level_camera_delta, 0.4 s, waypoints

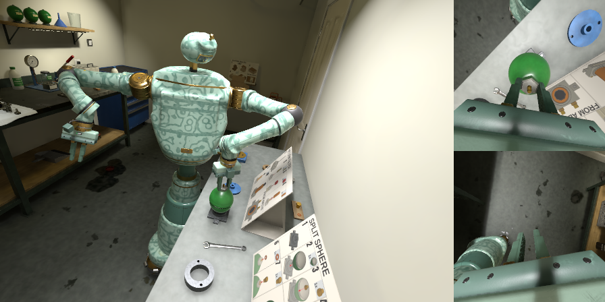R -540 511 745, -16 94 -30, -96 -22 -19, 19. L 67 572 747, 0 100 0, 91 0 42, 32. Base. Camera 733, 7 47 88, 99 -14 0

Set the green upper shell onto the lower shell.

R500500500 L499498499499599499468 B500500500
